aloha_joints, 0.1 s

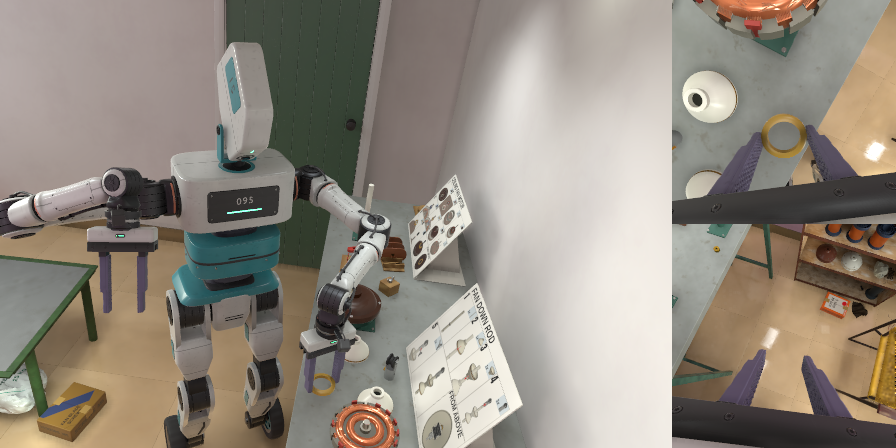R joints 109 71 -73 121 -89 107 -113, 424 -347 320, 39 -11 -91, -34 -94 -3, 56. L joints 87 15 -93 67 89 -85 55, 556 79 71, 0 0 -100, 6 -100 0, 67. Torso joints 399. Base. Camera 1330 -395 1024, -76 44 -48, 45 89 11
[1.518, 0.262, -1.632, 1.165, 1.549, -1.479, 0.964, 0.52, 1.903, 1.246, -1.275, 2.105, -1.551, 1.861, -1.968, 0.43, 0.399, 0.000, 0.000, 0.000]

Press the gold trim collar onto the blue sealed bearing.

[1.589, 0.371, -1.617, 1.320, 1.596, -1.538, 1.007, 0.39, 1.904, 1.245, -1.276, 2.106, -1.551, 1.862, -1.966, 0.43, 0.399, 0.000, 0.000, 0.000]
